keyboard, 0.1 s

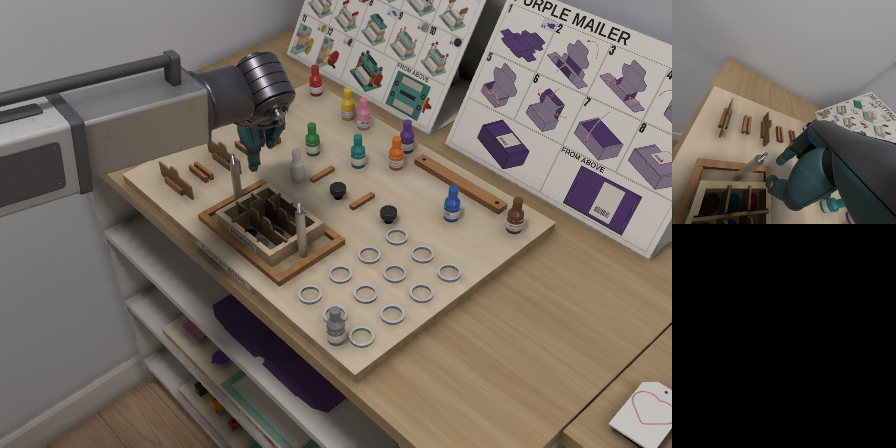R -149 751 1002, 0 100 2, -22 -2 98, 0, tips 21 34 123, 21 67 123, 5 29 74, -9 31 82, -18 33 72. Base. Camera 868, -2 67 75, 100 3 0

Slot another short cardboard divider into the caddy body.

> a2 f1 w9 e4
